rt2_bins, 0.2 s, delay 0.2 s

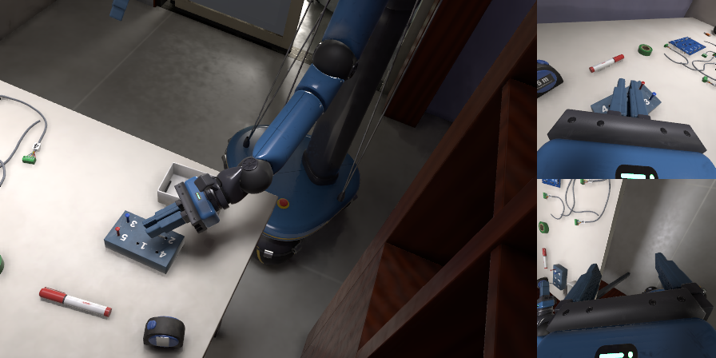R 612 -19 201, 41 28 -87, -10 -93 -35, 94. L 609 543 91, 92 17 -35, 19 -98 1, 8. Camera 655 1027 884, -30 -55 -78, -95 28 17

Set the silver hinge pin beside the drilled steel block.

0 128 128 128 128 128 128 0 127 128 126 128 128 128 240
